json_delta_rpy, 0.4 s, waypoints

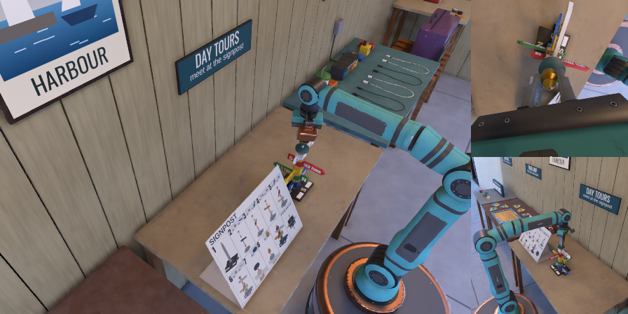R 544 -22 281, 0 0 -100, -86 -51 0, 26. Base. Camera 117 986 1203, 43 -57 -70, -79 -62 2

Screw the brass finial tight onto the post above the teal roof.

{"arm": {"position": {"x": -5.6, "y": 3.2, "z": -5.8}, "rotation": {"roll": 0.0, "pitch": 0.1, "yaw": 1.1}, "grip": 0.00}, "base": {"forward": -0.1, "left": -0.1, "turn_left": 0.0}}
